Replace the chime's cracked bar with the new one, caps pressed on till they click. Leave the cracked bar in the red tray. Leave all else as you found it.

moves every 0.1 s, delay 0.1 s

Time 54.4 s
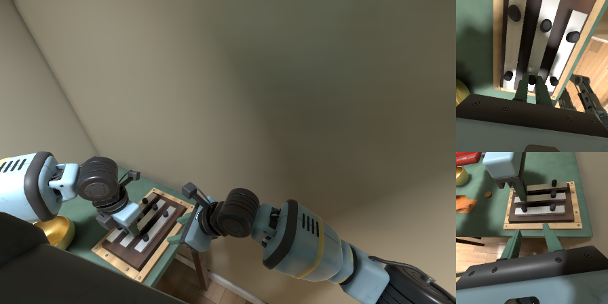C540 R465619314428566519526500597044e572598269 L430632318500600500589500455015e365560283

L500505500
L500505500e501498502
L500507500
L500509500
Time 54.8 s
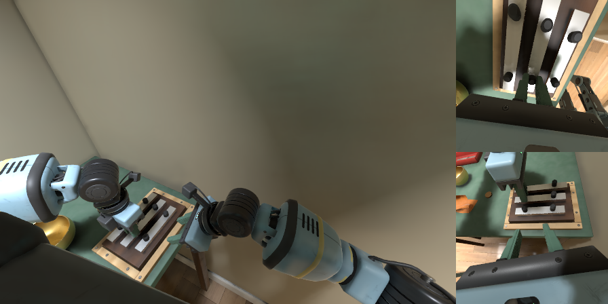C540 R465619314428566519526500597044e572598269 L430633319500600500589500455015e365560284

L500511500
L500513500
L500500501
hold
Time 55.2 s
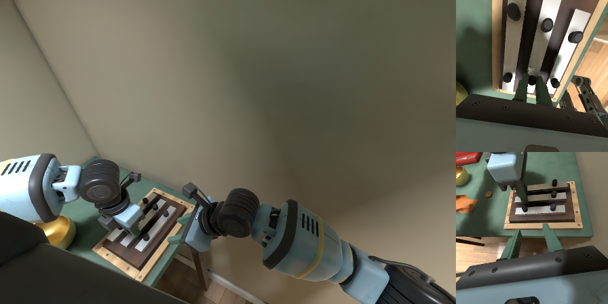C540 R465619314428566519526500597044e572598269 L430633319500600500589500455016e365560284

hold
R500499499
hold
hold
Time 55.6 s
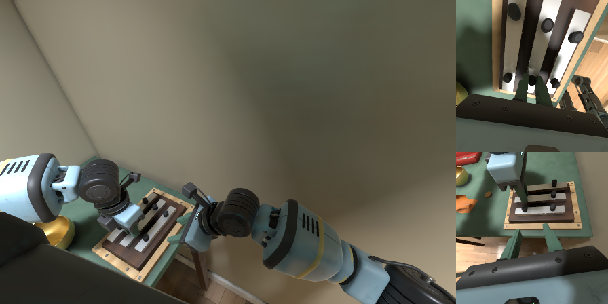C540 R465619314428566519526500597044e572598269 L430633319500600500589500455015e365560284

L500500500
hold
hold
hold
L500500500500500500519
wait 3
